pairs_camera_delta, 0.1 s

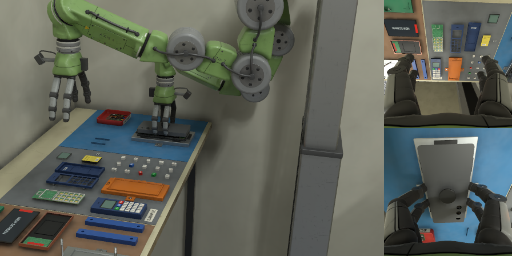R -95 -5 1947, -4 93 36, -20 35 -92, 73, tips 18 -45 146, 18 44 146, -18 44 147, -18 -45 146. L -317 -55 1492, -4 93 36, 20 -35 92, 126, tips 18 74 147, 18 -74 147, -18 -74 147, -18 74 147. Base. Camera 1616, 4 -93 -37

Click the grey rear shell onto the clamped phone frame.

R: position x=+0 y=+6 z=+2 rotation rx=+0.1 ry=-0.1 rz=+0.1 grip=-14 thumb thumb_x=+0 thumb_y=+19 thumb_z=-2 index index_x=+0 index_y=-30 index_z=-5 middle middle_x=+0 middle_y=-30 middle_z=-6 ring ring_x=+0 ring_y=+33 ring_z=-6 | L: position x=+0 y=+0 z=+0 | base forward=+0 left=+0 turn_left=+0.0
